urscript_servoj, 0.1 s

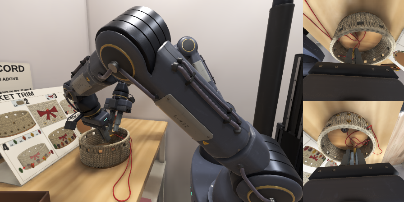R joints -23 32 -7 90 8 53 -67, 503 -21 112, 8 42 -91, -98 20 0, 21. L joints 0 44 25 78 -12 68 -82, 511 24 90, -13 -40 -91, 95 -31 0, 7. Torso joints 402. Base. Camera 213 520 347, 22 -95 -20, -97 -23 1
servoj([-0.3980, 0.5605, -0.1169, 1.5671, 0.1430, 0.9187, -1.1625]) # right
rq_move(207) # right
servoj([-0.0055, 0.7605, 0.4332, 1.3610, -0.2020, 1.1793, -1.4363]) # left
rq_move(239) # left
set_torso([0.402])
set_base([0.000, 0.000, 0.0000])

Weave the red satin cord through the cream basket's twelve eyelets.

servoj([-0.3888, 0.5724, -0.1097, 1.5505, 0.1425, 0.9363, -1.1889]) # right
servoj([-0.0051, 0.7177, 0.4078, 1.4126, -0.1831, 1.1071, -1.3285]) # left
rq_move(255) # left
set_base([0.000, 0.000, 0.0002])
